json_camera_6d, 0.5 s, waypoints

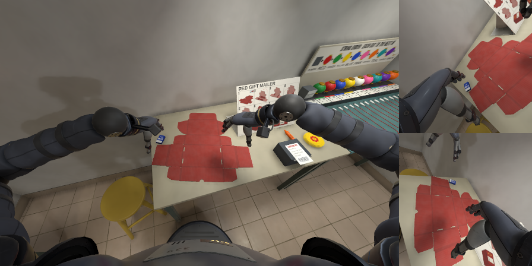R 150 14 544, 0 64 77, -76 -50 41, 96, tips 15 -12 123, 21 106 124, 4 106 125, -13 107 122, -28 104 102. L -180 22 539, 0 64 77, -21 75 -63, 96, tips 15 12 123, 21 -106 124, 4 -106 125, -13 -107 122, -28 -104 102. Base. Head 0 50. Camera 1442, 0 -64 -77
{"right": {"position": [0.150, 0.014, 0.544], "rotation": [-0.645, 0.586, -0.491, -0.764, -0.496, 0.411], "gripper": 0.096, "thumb": [0.015, -0.012, 0.123], "index": [0.021, 0.106, 0.124], "middle": [0.004, 0.106, 0.125], "ring": [-0.013, 0.107, 0.122], "little": [-0.028, 0.104, 0.102]}, "left": {"position": [-0.180, 0.022, 0.539], "rotation": [0.977, 0.164, -0.137, -0.213, 0.750, -0.626], "gripper": 0.096, "thumb": [0.015, 0.012, 0.123], "index": [0.021, -0.106, 0.124], "middle": [0.004, -0.106, 0.125], "ring": [-0.013, -0.107, 0.122], "little": [-0.028, -0.104, 0.102]}, "base": [0.000, 0.000, 0.000], "head": [0.002, 0.874]}

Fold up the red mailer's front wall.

{"right": {"position": [0.151, 0.014, 0.544], "rotation": [-0.645, 0.586, -0.491, -0.765, -0.496, 0.411], "gripper": 0.096, "thumb": [0.015, -0.012, 0.123], "index": [0.021, 0.106, 0.124], "middle": [0.004, 0.106, 0.125], "ring": [-0.013, 0.107, 0.122], "little": [-0.028, 0.104, 0.102]}, "left": {"position": [-0.180, 0.022, 0.539], "rotation": [0.977, 0.164, -0.137, -0.213, 0.750, -0.626], "gripper": 0.075, "thumb": [0.015, 0.012, 0.123], "index": [0.015, -0.106, 0.124], "middle": [0.006, -0.047, 0.089], "ring": [-0.011, -0.046, 0.093], "little": [-0.023, -0.052, 0.097]}, "base": [0.000, 0.000, 0.000], "head": [0.003, 0.872]}
